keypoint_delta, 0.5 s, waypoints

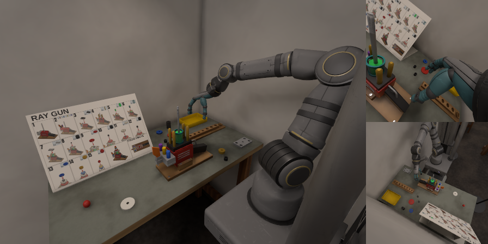R 52 306 687, -18 97 -17, -69 0 73, 71, tips 13 -3 104, 20 81 105, 5 81 105. Base. Camera 507, -1 45 89, 100 3 0

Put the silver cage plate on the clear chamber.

R650597558520507528537506531t500500500i500500500m500500500 B500500500
